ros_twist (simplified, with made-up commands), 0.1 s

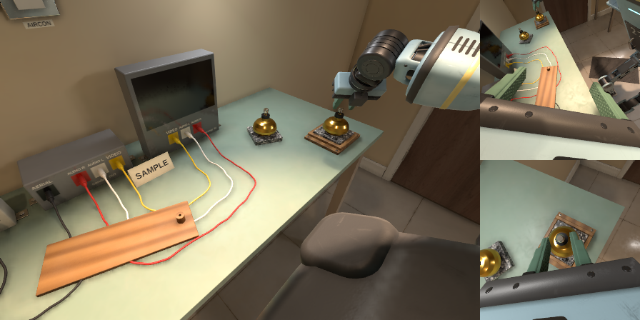R 410 -704 925, 36 -48 -80, -80 -60 1, 34. L 453 90 1083, -17 -85 -51, -81 41 -42, 110. Base. Camera 203 -61 1221, 54 -55 -64, -72 -70 0

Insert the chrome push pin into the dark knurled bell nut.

right_twist: {linear: {x: -0.064, y: 0.096, z: 0.143}, angular: {x: -0.02, y: -0.02, z: -0.01}}
right_gripper: {position: 0.074}
left_twist: {linear: {x: 0.000, y: 0.000, z: 0.000}, angular: {x: 0.00, y: 0.00, z: 0.00}}
left_gripper: {position: 0.110}
cmd_vel: {linear: {x: 0.000, y: 0.000}, angular: {z: 0.00}}
